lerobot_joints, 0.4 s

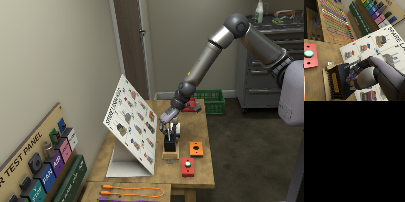R joints 139 0 9 103 -107 5 89, 554 -61 102, 0 0 -100, 92 40 0, 9, tips 13 26 104, 18 49 105, 3 47 106, -11 42 102. Torso joints 749. Base. Camera 586 770 734, 3 -87 -49, -100 2 -10
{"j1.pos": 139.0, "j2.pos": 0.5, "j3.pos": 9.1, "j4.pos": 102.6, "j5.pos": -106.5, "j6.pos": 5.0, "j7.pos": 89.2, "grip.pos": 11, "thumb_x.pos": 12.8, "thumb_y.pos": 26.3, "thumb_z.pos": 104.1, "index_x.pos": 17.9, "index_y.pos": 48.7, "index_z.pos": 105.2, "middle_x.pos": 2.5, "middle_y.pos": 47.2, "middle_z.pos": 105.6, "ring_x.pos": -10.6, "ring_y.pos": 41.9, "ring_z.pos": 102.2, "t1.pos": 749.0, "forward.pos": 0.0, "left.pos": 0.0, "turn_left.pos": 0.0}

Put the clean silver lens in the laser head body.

{"j1.pos": 137.6, "j2.pos": 2.8, "j3.pos": 10.9, "j4.pos": 102.5, "j5.pos": -106.4, "j6.pos": 2.7, "j7.pos": 87.1, "grip.pos": 0, "thumb_x.pos": 12.2, "thumb_y.pos": 33.3, "thumb_z.pos": 102.1, "index_x.pos": 17.5, "index_y.pos": 45.7, "index_z.pos": 104.2, "middle_x.pos": 3.5, "middle_y.pos": 41.2, "middle_z.pos": 102.5, "ring_x.pos": -10.6, "ring_y.pos": 41.8, "ring_z.pos": 102.2, "t1.pos": 749.0, "forward.pos": 0.1, "left.pos": -0.1, "turn_left.pos": 0.0}
